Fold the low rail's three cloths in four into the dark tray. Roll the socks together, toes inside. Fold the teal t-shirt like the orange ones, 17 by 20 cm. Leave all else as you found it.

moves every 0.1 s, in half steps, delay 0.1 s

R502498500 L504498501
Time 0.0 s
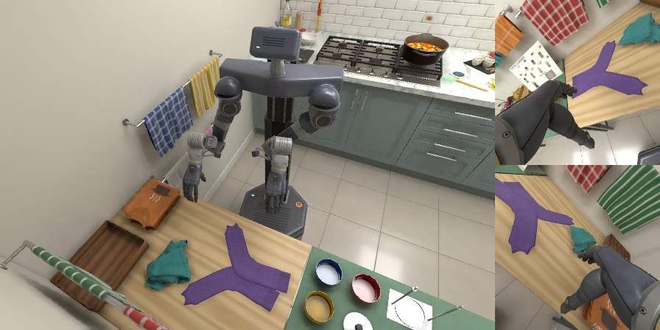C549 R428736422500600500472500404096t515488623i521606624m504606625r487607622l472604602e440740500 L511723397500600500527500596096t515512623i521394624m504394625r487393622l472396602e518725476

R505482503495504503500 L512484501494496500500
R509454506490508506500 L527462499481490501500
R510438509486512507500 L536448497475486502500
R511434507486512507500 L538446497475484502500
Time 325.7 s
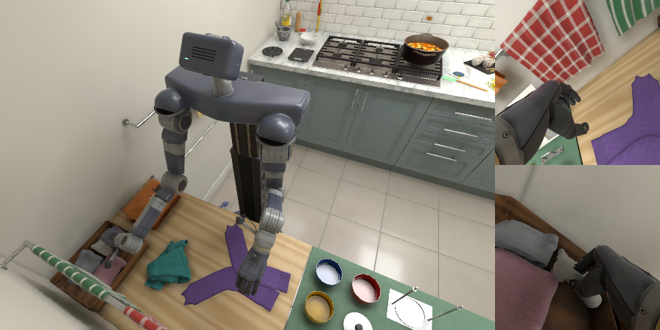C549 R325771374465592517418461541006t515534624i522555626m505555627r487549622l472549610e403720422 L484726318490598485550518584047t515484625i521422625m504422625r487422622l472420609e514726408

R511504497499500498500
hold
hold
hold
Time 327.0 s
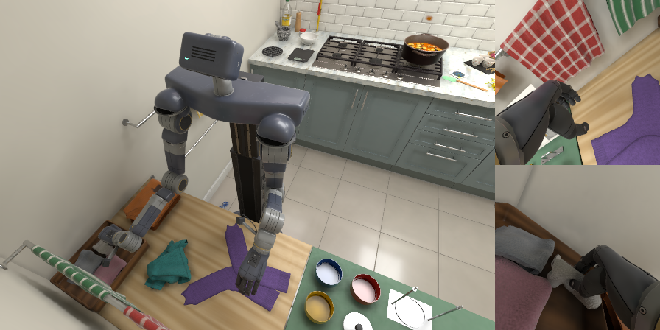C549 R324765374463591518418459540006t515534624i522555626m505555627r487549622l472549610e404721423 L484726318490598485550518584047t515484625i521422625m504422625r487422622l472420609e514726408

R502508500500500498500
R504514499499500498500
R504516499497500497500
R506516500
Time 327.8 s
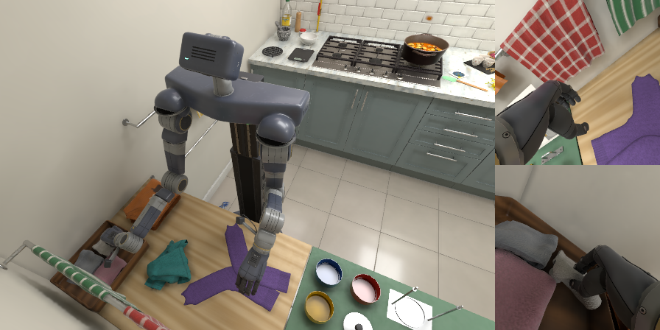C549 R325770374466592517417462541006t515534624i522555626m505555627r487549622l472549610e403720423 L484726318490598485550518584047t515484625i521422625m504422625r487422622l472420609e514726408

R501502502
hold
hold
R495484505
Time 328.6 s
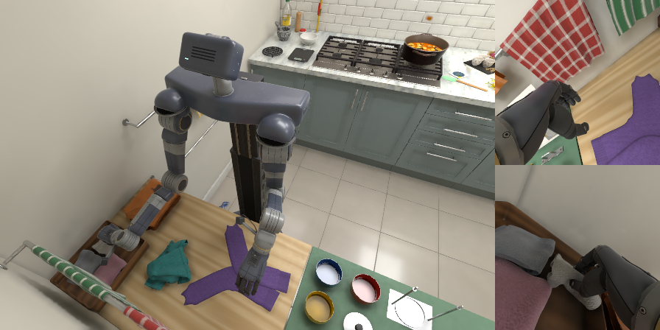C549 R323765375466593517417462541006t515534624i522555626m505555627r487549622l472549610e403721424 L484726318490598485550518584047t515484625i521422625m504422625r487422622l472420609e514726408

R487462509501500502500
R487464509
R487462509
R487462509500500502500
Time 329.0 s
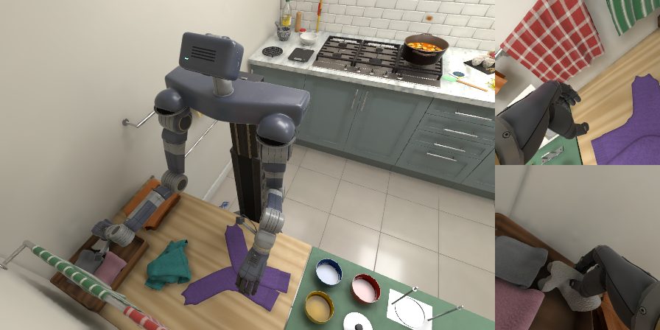C549 R320757377465592517417461540006t515534624i522555626m505555627r487549622l472549610e403721424 L484726318490598485550518584047t515484625i521422625m504422625r487422622l472420609e514726408

R488462507501500504500
R499460504501494502500
R508458500500486500500
R512458501500484500500
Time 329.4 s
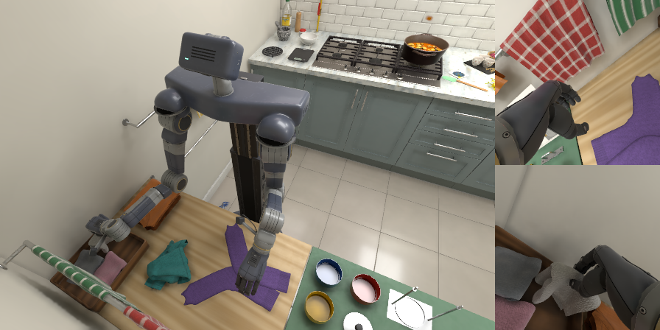C549 R318748378463592516416460537006t515534624i522555626m505555627r487549622l472549610e403721425 L484726318490598485550518584047t515484625i521422625m504422625r487422622l472420609e514726408

R512456501500484502500
R513456499500482502500
R513458499500482500500
R513458499500484500500
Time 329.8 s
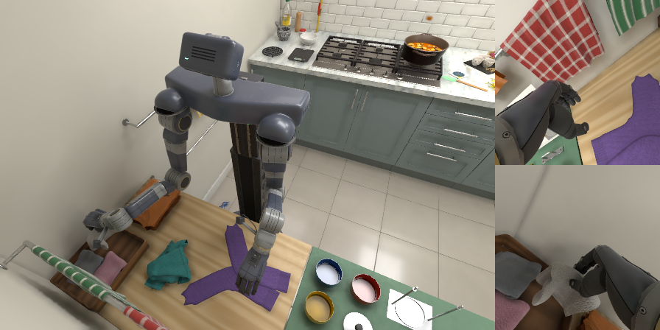C549 R321739377461591511412460526006t516534624i522555626m505555627r487549622l472549610e405723429 L484726318490598485550518584047t515484625i521422625m504422625r487422622l472420609e514726408

R511460499500484500500
R508476494500478500500
R507492487500472500500
R506498485500470502500
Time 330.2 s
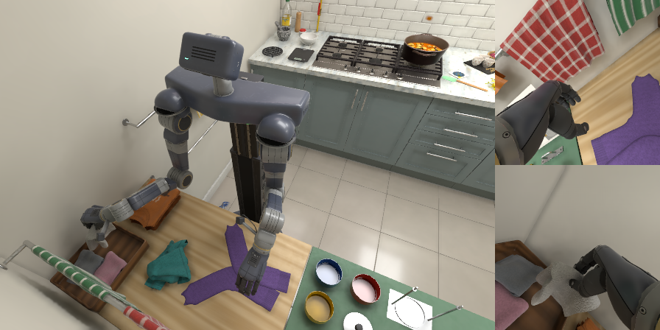C549 R323732375460592505409460512006t516534624i522555626m505555627r487549622l472549610e407724432 L484726318490598485550518584047t515484625i521422625m504422625r487422622l472420609e514726408

R506498485500468502500
R505500487500468500500
R505500487498470500500
R506498485498470501500
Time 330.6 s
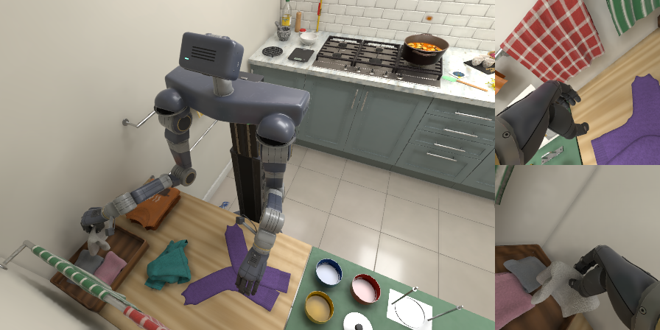C549 R324732371460591495409460489006t517534624i522555626m505555627r487548622l472549610e410725437 L484726318490598485550518584047t515484625i521422625m504422625r487422622l472420609e514726408

R506498485500470502500
R505498487500470500500
R505500487498470500500
R506498485498468501500
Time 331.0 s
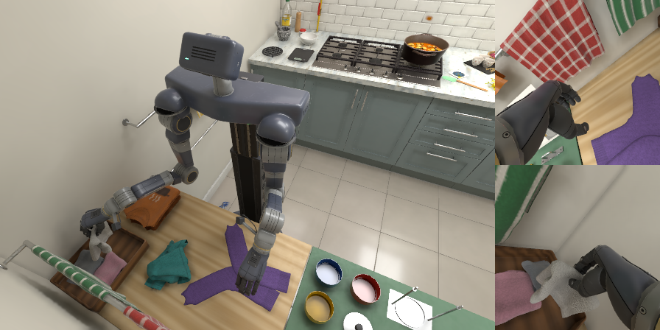C549 R325732367462591486414459469006t517534624i522555626m505555627r487548622l472549610e412726441 L484726318490598485550518584047t515484625i521422625m504422625r487422622l472420609e514726408

R506498485500468502500
R503498486500470500500
R503498486500470500500
R504500484500470502500
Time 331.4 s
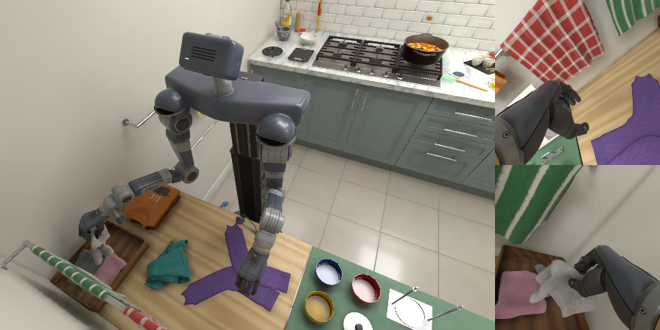C549 R326732363466591477424459450006t518534624i522555626m505554627r487548621l472549610e413726442 L484726318490598485550518584047t515484625i521422625m504422625r487422622l472420609e514726408

R504500484498470501500
R506498485498468500500
R506498485500468500500
R504498484500468500500
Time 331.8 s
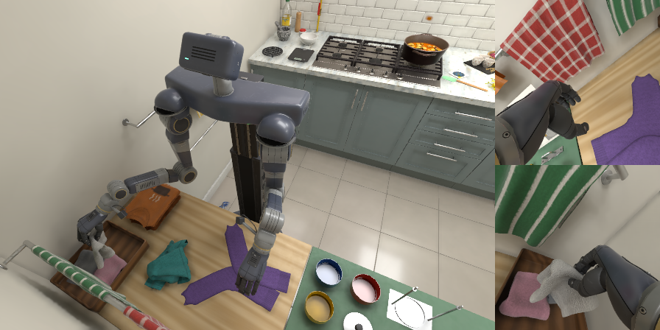C549 R327732359472591469438458434005t519534624i521555626m505554626r487548621l472549610e411726442 L484726318490598485550518584047t515484625i521422625m504422625r487422622l472420609e514726408

R504498484500468500500
R504498484500470502500
R506498485498472501500
R504498493498482500500
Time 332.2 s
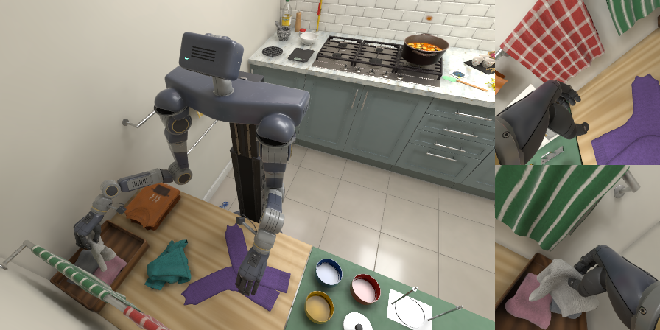C549 R328732355479591463456458421005t519534624i521555626m505554626r487548621l472549610e406725440 L484726318490598485550518584047t515484625i521422625m504422625r487422622l472420609e514726408

R502498500500494500500
hold
hold
hold
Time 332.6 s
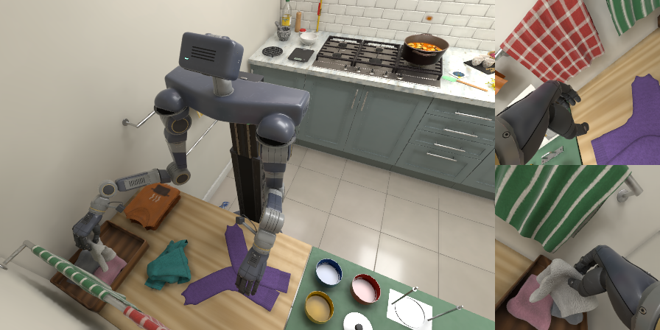C549 R328732355481591462460457419005t519534624i521555626m505554626r487548621l472549610e404724439 L484726318490598485550518584047t515484625i521422625m504422625r487422622l472420609e514726408

hold
R502498500
hold
hold
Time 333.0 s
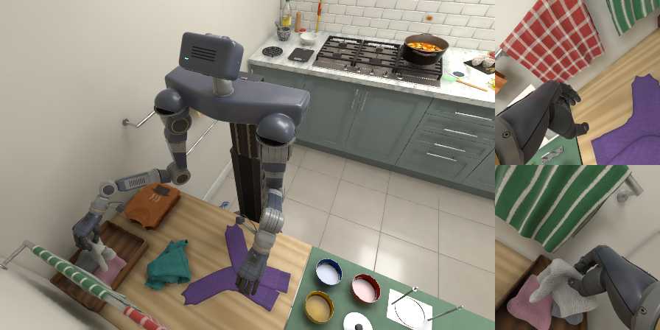C549 R328732354482591462460458419005t519534624i521555626m505554626r487548621l472549610e404724439 L484726318490598485550518584047t515484625i521422625m504422625r487422622l472420609e514726408

hold
hold
hold
hold
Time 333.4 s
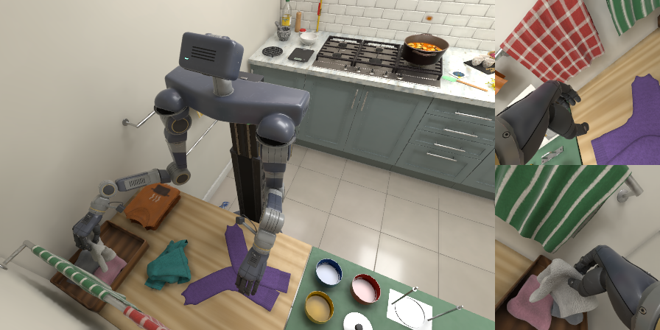C549 R328732354481591462460457419005t519534624i521555626m505554626r487548621l472549610e404724439 L484726318490598485550518584047t515484625i521422625m504422625r487422622l472420609e514726408

hold
R498506491488498505500
R495512480479498511500
R491516477476500513500
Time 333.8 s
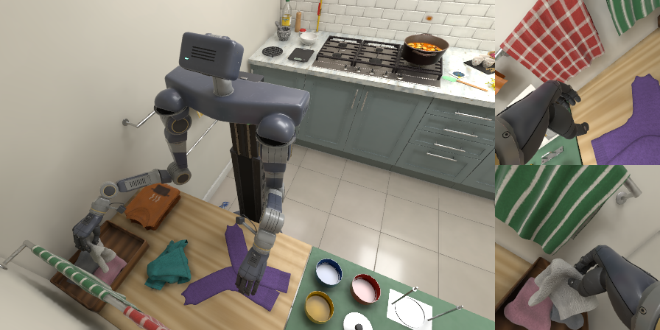C549 R328733353480588456462452421005t519535624i521555626m505554626r487548621l472549610e404724440 L484726318490598485550518584047t515484625i521422625m504422625r487422622l472420609e514726408

R493518478476500513500
R493518478474500512500
R491516477474500512500
R491516479476500513500
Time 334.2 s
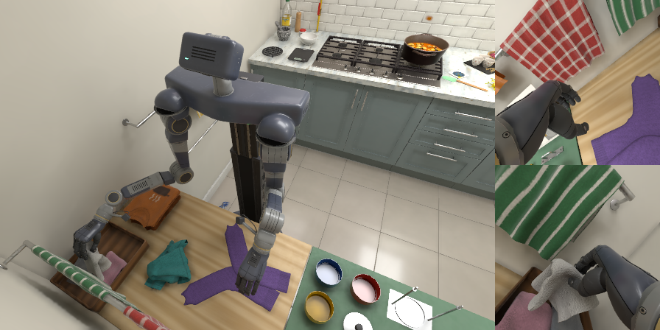C549 R325737346472576441467435432005t519535624i522556626m505554627r487548621l472549610e407725441 L484726318490598485550518584047t515484625i521422625m504422625r487422622l472420609e514726408

R491518477476500513500
R491518477476500513500
R491514479476500513500
R495506488483502508500
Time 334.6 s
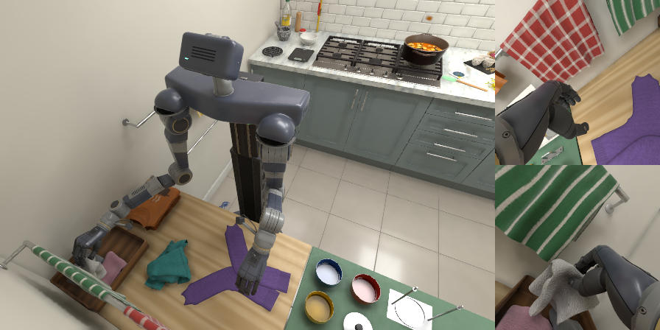C549 R323741341466562429473421445005t519536624i522556626m504555627r487548621l472549610e406725439 L484726318490598485550518584047t515484625i521422625m504422625r487422622l472420609e514726408

hold
hold
hold
hold
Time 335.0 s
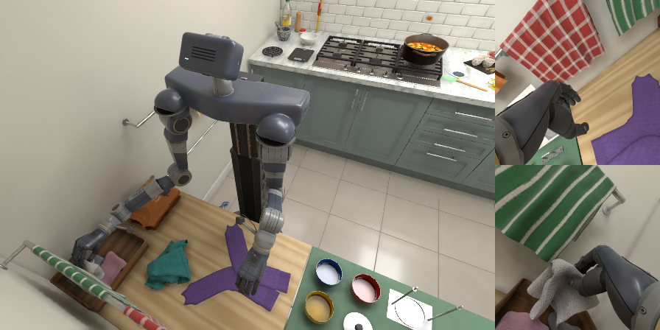C549 R322741340464557426474418449005t519536624i522556627m504555627r487548621l472549610e406724437 L484726318490598485550518584047t515484625i521422625m504422625r487422622l472420609e514726408

hold
hold
hold
hold
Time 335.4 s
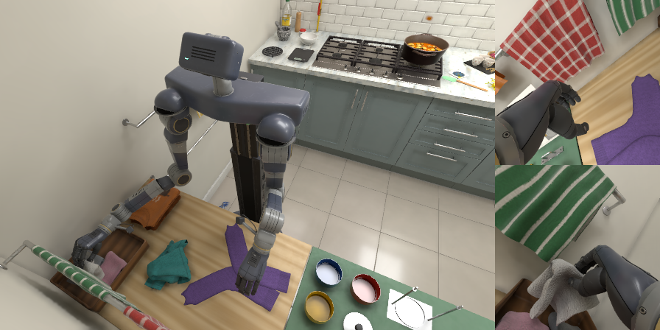C549 R322741340464557426474418449005t519536624i522556627m504555627r487548621l472549610e406724437 L484726318490598485550518585047t515484625i521422625m504422625r487422622l472420609e514726408

hold
hold
hold
hold
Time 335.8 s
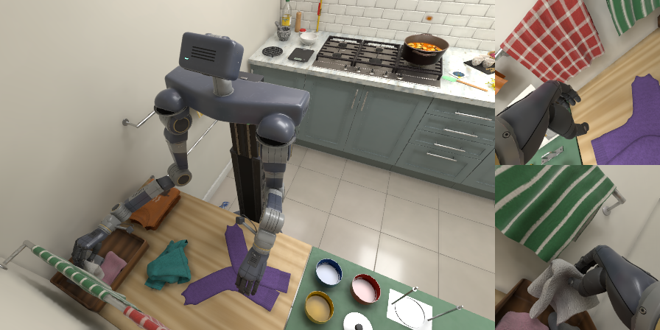C549 R322741340464557426474418449005t519536624i522556627m504555627r487548621l472549610e406724437 L484726318490598485550518584047t515484625i521422625m504422625r487422622l472420609e514726408

hold
hold
R501506502
R501514502500500502500
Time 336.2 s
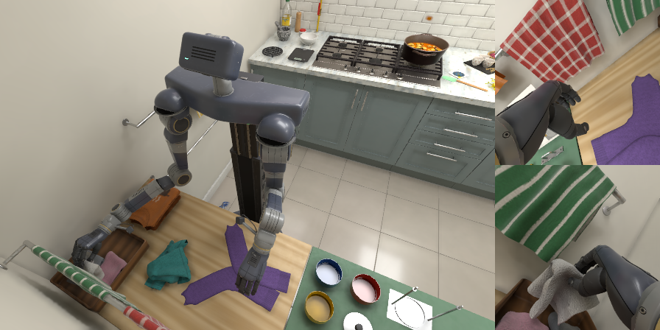C549 R322741340464557426474418449005t519536624i522556627m504555627r487548621l472549610e405724437 L484726318490598485550518584047t515484625i521422625m504422625r487422622l472420609e514726408

R504518501
R504520501
R501520502
R502518500
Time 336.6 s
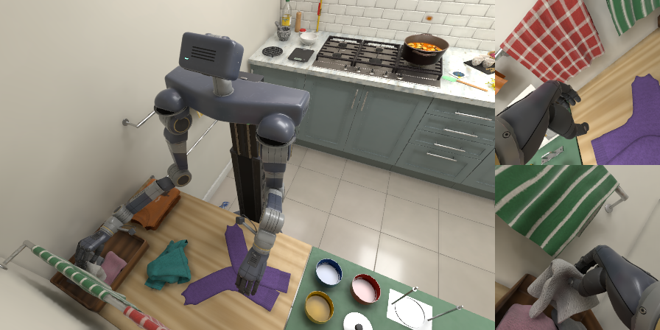C549 R322746340464557426475418449005t519536624i522556627m504555627r487548621l472549610e405724437 L484726318490598485550518584047t515484625i521422625m504422625r487422622l472420609e514726408

R504518501
R505518503502500500500
R506518508504498499500
R507516512509498496500
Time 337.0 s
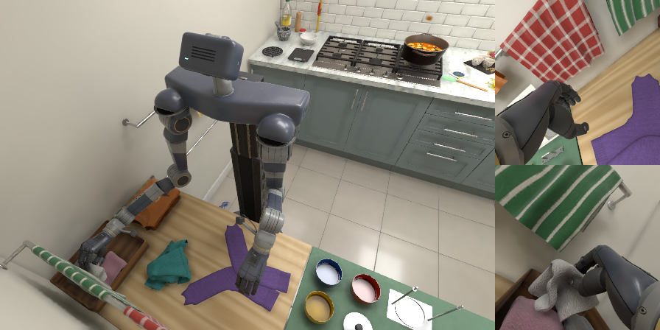C549 R323750340464558427475418448005t519536624i522556627m504555627r487548621l472549610e405724436 L484726318490598485550518584047t515484625i521422625m504422625r487422622l472420609e514726408

R509514513510500494500
R509512513510500494500
R511512515512500495500
R509512515511500497500
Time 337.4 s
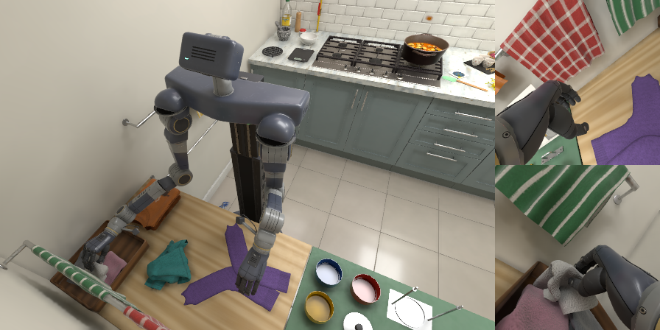C549 R325754343467565431472424442005t519535624i522556626m504555627r487548621l472549610e406725438 L484726318490598485550518584047t515484625i521422625m504422625r487422622l472420609e514726408

R509514513509500496500
R509514515510500494500
R511514513510500494500
R509512513512500495500
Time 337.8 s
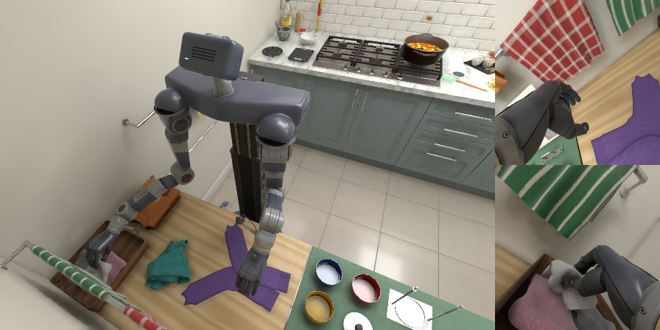C549 R327758346469571437469430436005t519535624i522556626m505554626r487548621l472549610e408725440 L484726318490598485550518584047t515484625i521422625m504422625r487422622l472420609e514726408

R509512515512500495500
R508510517509500496500
R510508517509500496500
R511506515509500496500
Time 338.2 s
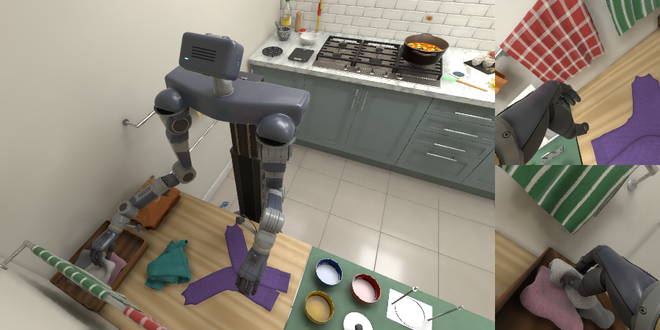C549 R328761349472577443467436430005t519535624i522556626m505554626r487548621l472549610e410725442 L484726318490598485550518584047t515484625i521422625m504422625r487422622l472420609e514726408

R509508515510500494500
R509510515510500494500
R508510517509500496500
R508508517509500496500
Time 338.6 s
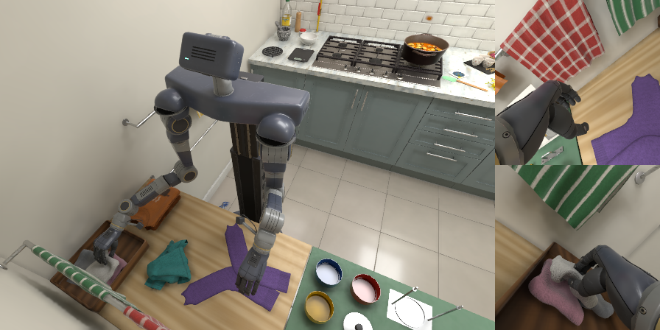C549 R330763352475582449464443426005t519534624i521555626m505554626r487548621l472549610e411726444 L484726318490598485550518584047t515484625i521422625m504422625r487422622l472420609e514726408

R511508515510500494500
R509508515510500494500
R506504510
hold
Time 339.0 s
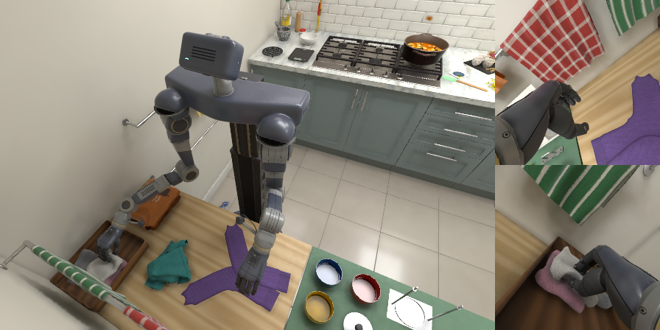C549 R332765356478586455462450422005t519534625i521555626m505553626r487548621l472549610e413726444 L484726318490598485550518584047t515484625i521422625m504422625r487422622l472420609e514726408

hold
hold
R501498502502500500500i499486495
R501496502504500499500t497511496i499496498m499502499r499509502l497508502
R504496501505500497500t496489500i500516501m499515500r498527503l497525503
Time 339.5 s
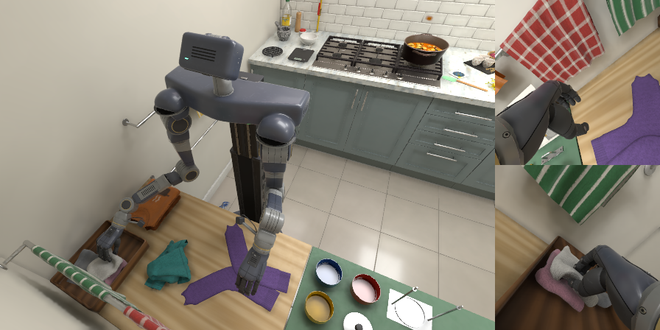C549 R332765356478587456462450422005t519534625i522555626m505553626r487548621l472550610e413726445 L484726318490598485550518584047t515484625i521422625m504422625r487422622l472420609e514726408

R502496500505500497500t496474500i499528500m500532500r499535501l501534500
R501496502504500499500t497471500i499525500m500529500r500528498l502526498
R501496502504500499500t499481499i499519498m500517499r502514498l502514497
R504496501t500493499m500506499r502506498l502508498
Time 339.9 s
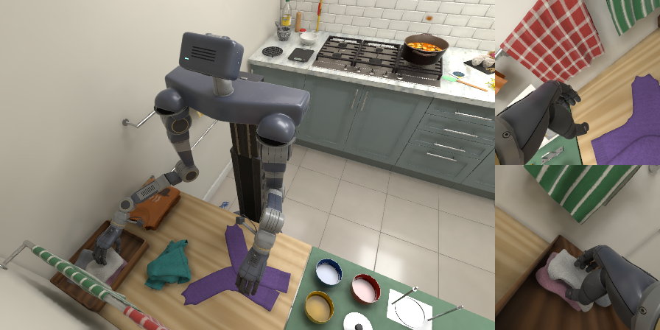C549 R332765356479589459461454420059t515509625i521582626m504585626r486584622l471584611e413726444 L484726318490598485550518584047t515484625i521422625m504422625r487422622l472420609e514726408

R502494500503500497500t500499500i501504499
R501496502505500497500r500502500
R501496502504500499500e493500504
R501496502504500499500
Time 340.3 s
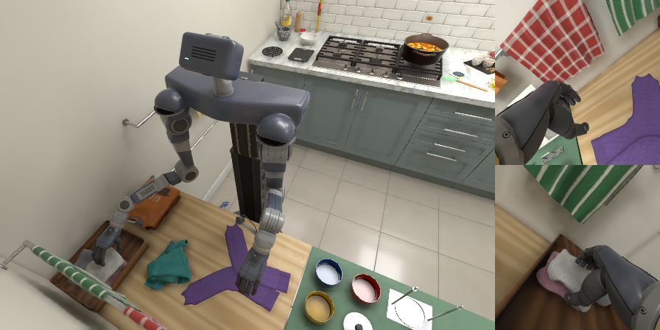C549 R333764356481590462461457419067t515506624i521588625m504588625r487588622l473590609e412726444 L484726318490598485550518584047t515484625i521422625m504422625r487422622l472420609e514726408

R501494502504500499500
R502494500503500497500
R501496502503500497500
R501496502504500499500
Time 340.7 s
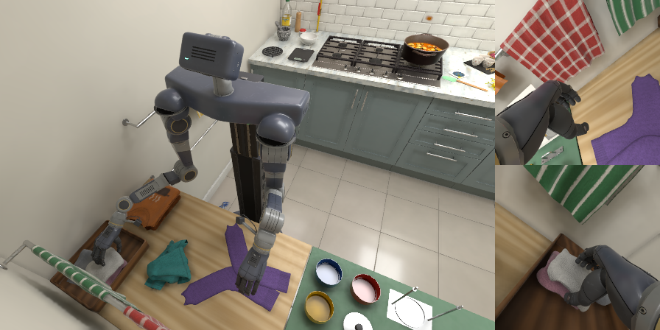C549 R333763356482592464460460418067t515506624i521588625m504588625r487588622l473590609e411726444 L484726318490598485550518584047t515484625i521422625m504422625r487422622l472420609e514726408

R504496501504500499500
R504496501505500497500
R501496502
R501496502502500499500
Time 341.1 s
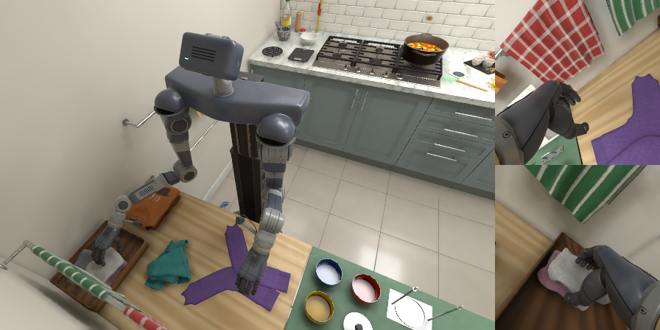C549 R333763357484593468459464416067t515506624i521588625m504588625r487588622l473590609e411726444 L484726318490598485550518584047t515484625i521422625m504422625r487422622l472420609e514726408

R501494502505500497500
R503488503507500498500
R503482503507500498500
R503478503507500496500
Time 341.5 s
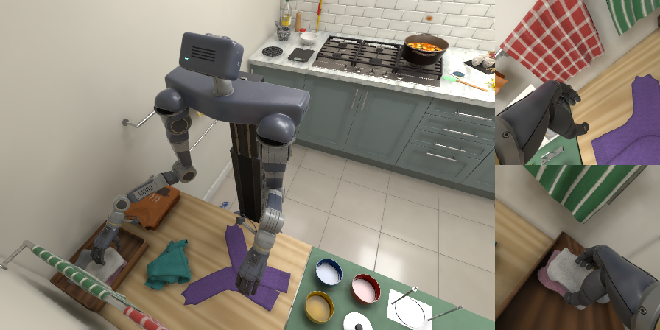C549 R334761357485595472458468415067t515506624i521588625m504588625r487588622l473590609e410726444 L484726318490598485550518584047t515484625i521422625m504422625r487422622l472420609e514726408

R503476505507500496500
R503478505507500496500
R501478502509500496500
R501478502509500496500
